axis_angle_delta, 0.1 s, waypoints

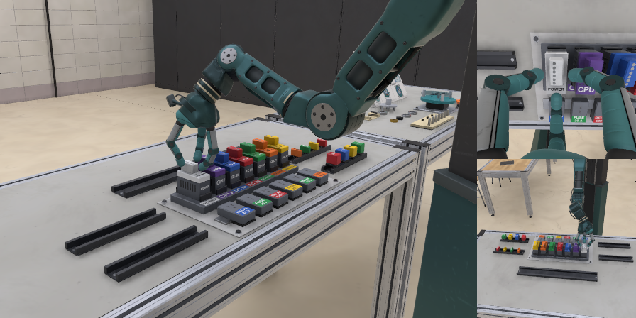R 461 338 913, 11 8 -99, 9 -99 -7, 39, tips 0 -29 152, 24 14 152, -23 14 152. Base. Camera -532 512 1245, 91 -26 -31, -27 -96 2

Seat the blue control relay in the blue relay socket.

position: 0.3 0.2 3.4; rotation: 0.18 -0.98 0.05 0.5; gripper: 3.9; thumb: 0.0 0.0 0.0; index: 0.0 0.0 -0.1; middle: -0.1 0.1 0.0
base: 0.0 0.0 0.0
